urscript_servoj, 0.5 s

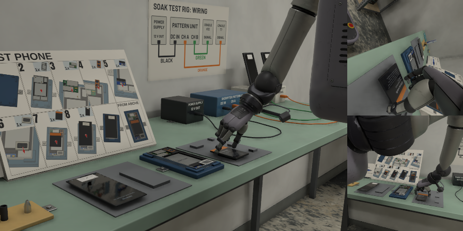R joints 127 31 -1 110 -119 29 -5, 447 -170 24, 37 3 -93, -5 100 1, 44, tips 12 0 105, 13 77 105, 5 36 62, -8 33 55. Torso joints 765. Base. Camera -155 598 310, 71 -68 -21, -69 -73 2
servoj([2.2184, 0.5490, -0.0140, 1.9226, -2.0710, 0.5007, -0.0832])
rq_move(117)
set_thumb([0.012, 0.000, 0.105])
set_index([0.013, 0.077, 0.105])
set_middle([0.005, 0.036, 0.062])
set_ring([-0.008, 0.033, 0.055])
set_torso([0.765])
set_base([0.000, 0.000, 0.0000])

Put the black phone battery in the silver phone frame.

servoj([2.1960, 0.5581, -0.0023, 1.9135, -2.0628, 0.4938, -0.1011])
rq_move(142)
set_thumb([0.012, 0.009, 0.105])
set_index([0.013, 0.074, 0.105])
set_base([0.000, 0.000, -0.0002])
